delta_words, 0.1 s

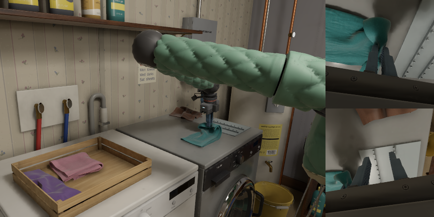R 258 332 1390, -1 100 0, 62 0 78, 38. L 257 393 1200, 8 99 9, 66 -12 74, 9. Base. Camera 449, 1 26 97, 100 -4 0

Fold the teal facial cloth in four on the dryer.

R right 0 L left 7 up 14 near 12 tipnear 1 tipleft 1 close 1 B500500500
